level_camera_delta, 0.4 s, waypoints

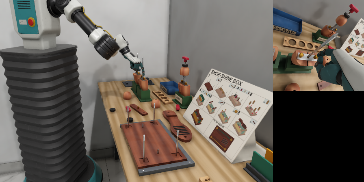R -18 357 1374, -8 100 2, 96 8 -25, 0, tips 33 78 95, 31 108 122, 5 41 63, -10 38 59, -22 37 54. Base. Camera 536, 0 33 94, 100 1 0

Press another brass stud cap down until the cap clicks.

R500499498500503501500t500500500i498502499m500499500r500500500l500500500 B499499500
